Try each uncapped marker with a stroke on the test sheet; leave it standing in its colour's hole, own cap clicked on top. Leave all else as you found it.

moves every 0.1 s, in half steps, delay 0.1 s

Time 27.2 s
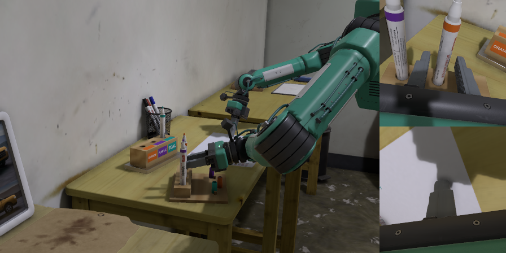C516 R541635692475591466553542573000e642559727 L494618564404527503503499600036e549571475

hold
hold
L502498500500500500464
hold
hold
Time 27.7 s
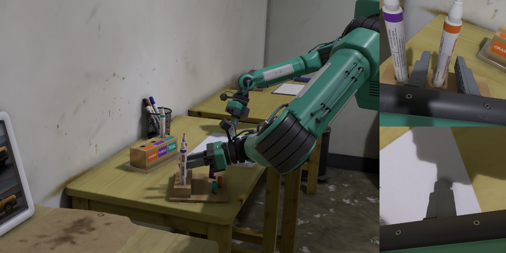C516 R541635692475591466553542573000e642559727 L494618564404527503503499600026e549571475

hold
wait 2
L502490501
L502476501
L502454500
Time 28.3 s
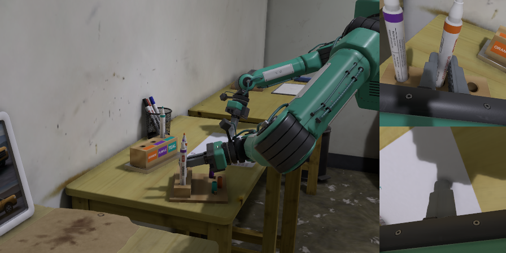C516 R541635692475591466553542573000e642559727 L494618564404527503503499600015e548571475

L502434500
L504428517512502499500
L510432549534502496500
L515450581559502490500e489530530
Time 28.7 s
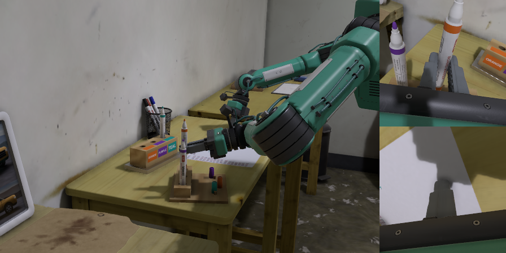C516 R541635692475591466553542573000e642559727 L494606566404528504504496600015e547566474

L521472606578502483500e495558547
L524490618586498479500e502582561
L525502620588496474500
L524508618588492473500
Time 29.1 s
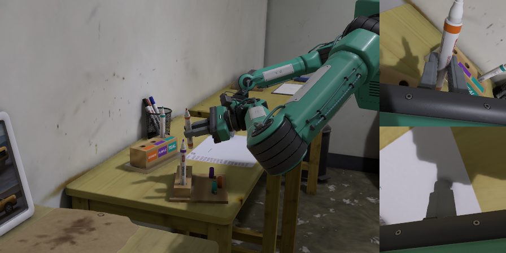C516 R541635692475591466553542573000e642559727 L498599586407532519499448585015e546577482

L526510615589490468500
L526512615586488465500
L524512616585486461500
L524512616582486457500
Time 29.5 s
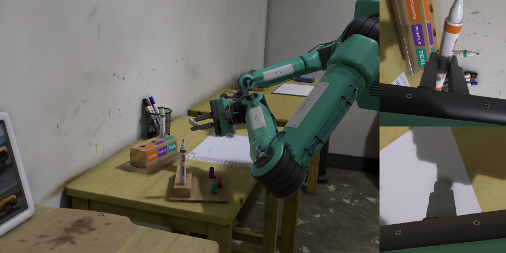C516 R541635692475591466553542573000e642559727 L502601610413536534477410537015e552597500

L526512615579484454500
L525512613577484451500
L526514615576482447500
L525514613573480445500e567544617
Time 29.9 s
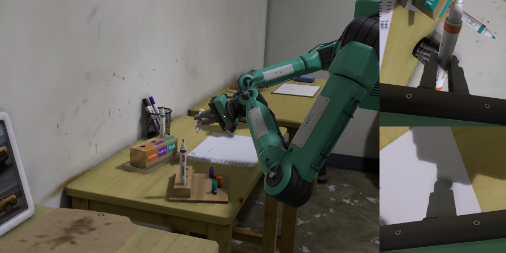C516 R541635692475591466553542573000e642559727 L507604634421541546446418480015e565613523

L527516611571478444500
L524530599567478445500
L519550580560476449500
L513560554547476458500
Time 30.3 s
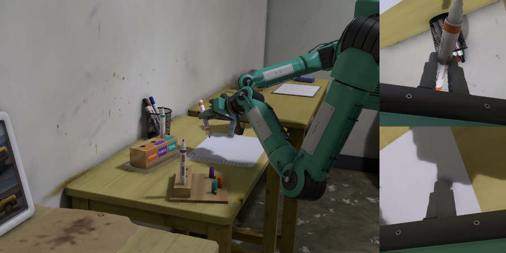C516 R541635692475591466553542573000e642559727 L512608657431545556429466439015e581621547

L507554529532482472500
L502536510517490484500
L500516500507496494500
L501504498
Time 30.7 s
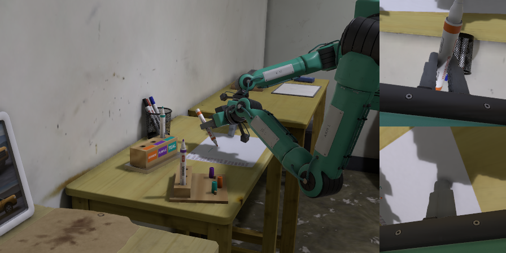C516 R541635692475590466553543573000e642559727 L513619665433546559434500425015e594623557

L501500498500500500500
hold
hold
hold
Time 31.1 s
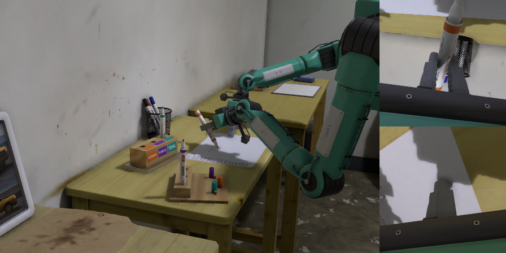C516 R541635692475590466553543573000e642559727 L513620665433546559434501425015e594623557

hold
L500498498
hold
L500498498
L500498498
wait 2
L499504496
L499508494
L497508488
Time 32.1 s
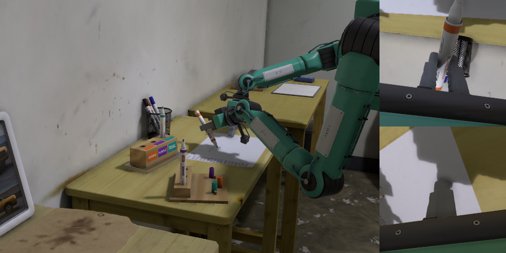C516 R541635692475590466553543573000e642559727 L513620665433546559434501425015e594623556

L496504483
L492502475
L490500467
L487500464
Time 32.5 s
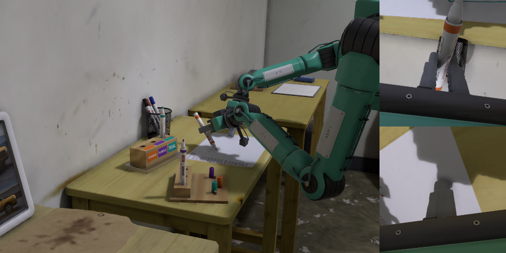C516 R541635692475590466553543573000e642559727 L512621661433546559434501425015e594624553

L487500464
L490500467
L491500473
L494500483
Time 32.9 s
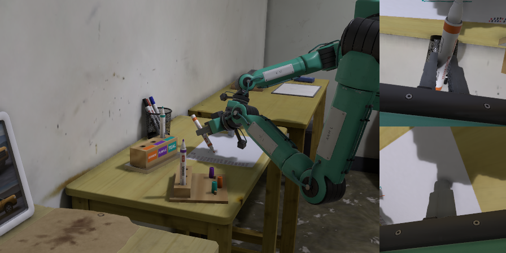C516 R541635692475590466553543573000e642559727 L509621654433546559434501425015e592624547

hold
hold
L502500500
L501496498499500502500
L499480496494504508500
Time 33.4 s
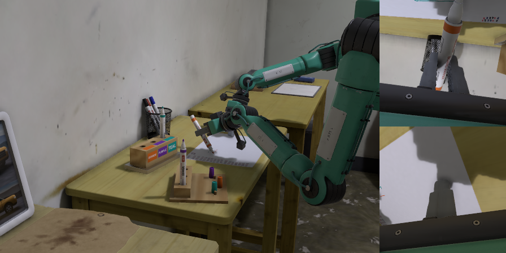C516 R541635692475591466553543573000e642559727 L509621653433546559434501425015e592624546

L494458491483512516500
L484440477466524531500
L475432463450532547500
L467442450438538558500e373450416
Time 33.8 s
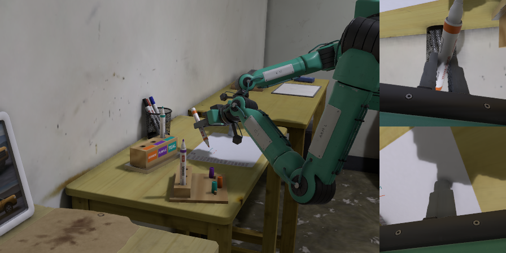C516 R541635692475590466553543573000e642559727 L507612650433545559428477435015e583622542

L464454445433540564500e374436405
L461466441431538564500e386424404
L461468441432538566500
L461470441429536564500
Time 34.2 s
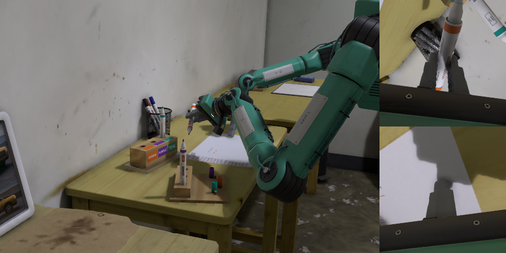C516 R541635692475591466553542573000e642559727 L499604639429541557439423480015e559610523

L461472441427534563500
L461474441427534563500
L459476440425532563500
L457480440424530562500
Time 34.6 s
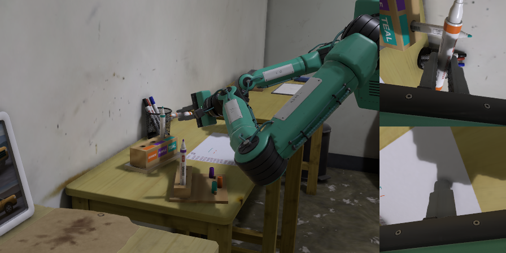C516 R541635692475591466553542573000e642559727 L491599627425536556483409537015e542591506

L453484441426530559500
L449492440426528559500
L444498439426526559500
L439506443427524555500
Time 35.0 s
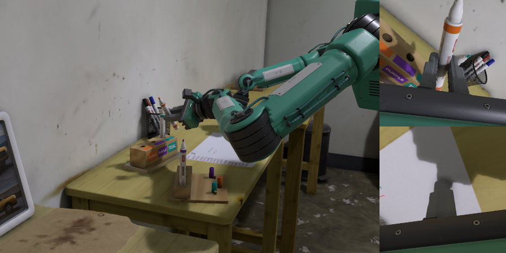C516 R541635692475591466553542573000e642559727 L480597614422532553529443577015e535573494

L436512448430520550500
L433516469446514540500
L439516494467510524500
L453512511484504512500
